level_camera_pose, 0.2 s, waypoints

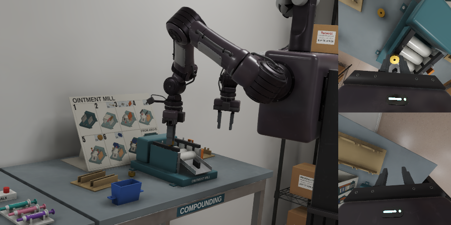R 277 398 2066, 0 100 0, 97 0 -24, 40. L 37 406 1746, 0 100 0, 27 0 96, 24. Base. Camera 549, 1 17 99, 100 -8 0
R569600767500600500597500476040 L509602687500600500527500596024 B500500500

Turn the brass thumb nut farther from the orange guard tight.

L509602686500600500570500571019
